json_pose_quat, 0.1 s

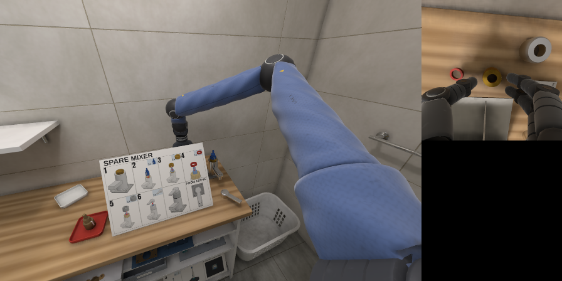R 824 -264 59, 0 -3 -100, -16 -99 3, 60, tips 0 -42 177, 15 40 178, -15 40 178. Base. Camera 137 -50 614, 77 -43 -48, -49 -87 0
{"arm": {"position": [0.824, -0.264, 0.059], "rotation": [0.016, 0.996, -0.082, 0.002], "gripper": 0.060, "thumb": [0.000, -0.042, 0.177], "index": [0.015, 0.040, 0.178], "middle": [-0.015, 0.040, 0.178]}, "base": [0.000, 0.000, 0.000]}

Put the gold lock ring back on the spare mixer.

{"arm": {"position": [0.825, -0.264, 0.056], "rotation": [0.017, 0.996, -0.083, 0.001]}}
